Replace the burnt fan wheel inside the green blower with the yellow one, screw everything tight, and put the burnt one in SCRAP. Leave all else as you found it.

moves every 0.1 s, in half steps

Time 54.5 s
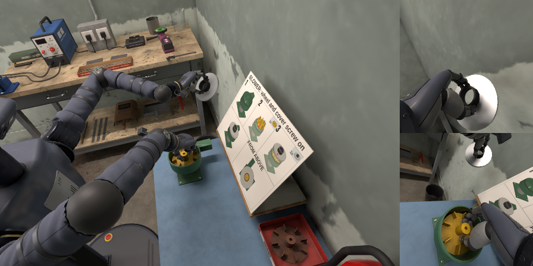C545 R462670391500600500555500584026t512524624i523567625m506565625r490543556l478542551e440590297 L485647475559571539463566435046t515484624i523423626m506423625r490457556l478458551e372620470

R500484500t502482500i500517500m500519500r500498506l501498505e506506492
R500474500t502477500i500523500m500525500r500499504l500499504
R499462502501500498500t501480500i500521500m500522500r500497504l500499503 Lt503477495m500511497
R494456501514498490500r500498504l500500502
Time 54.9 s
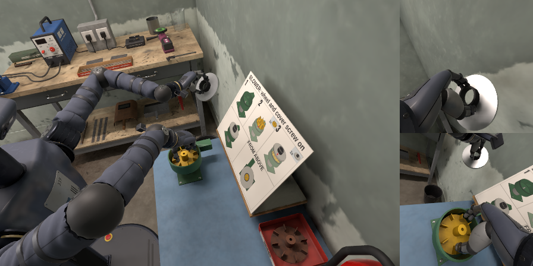C545 R462666391500600500556500583067t514505625i524587626m506588626r490541560l478540555e440590295 L485646475559571539463566435046t515484624i523423626m506423625r490457556l478458551e372619470

R486458503531496480500e494480459
R482470502536494476500i500502500l501500502e508500450
R478482504538494477500r500501502e532544447
R482492505534494480500l500500502e543570452
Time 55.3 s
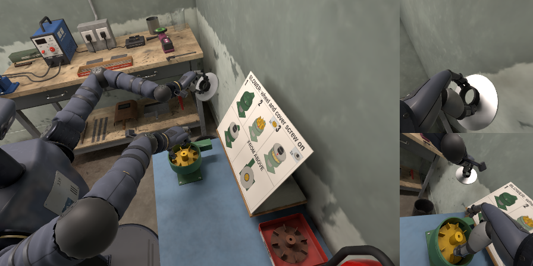C545 R460658393513597521552476582085t514496624i524597626m506597626r490539564l478540557e442590286 L485646475559571539463566435046t516484624i523423626m506423625r490457556l478458551e372619470

R489494505526496484500l500500502
R495496504517498490500
R496498502509500494500 Lt500478496i499511498
R497500501
